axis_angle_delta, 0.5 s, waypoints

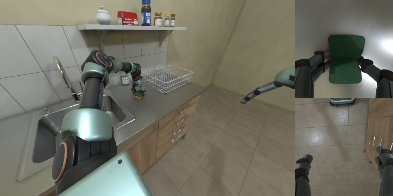R 612 4 246, 0 0 -100, 0 100 0, 126, tips 0 -75 146, 12 74 147, -12 74 147. L 501 683 24, 16 8 -98, 42 -91 0, 45, tips 0 34 145, 12 -28 147, -12 -28 147. Camera 109 72 472, 51 65 -57, 78 -62 0

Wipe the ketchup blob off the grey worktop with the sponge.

right position: 0.0 0.0 0.0; rotation: 0.68 -0.73 0.00 0.1
left position: 0.4 -1.3 -0.1; rotation: -0.03 0.02 -1.00 3.1; gripper: 3.0; thumb: 0.0 -0.4 -0.1; index: 0.0 0.5 -0.1; middle: 0.0 0.5 -0.1
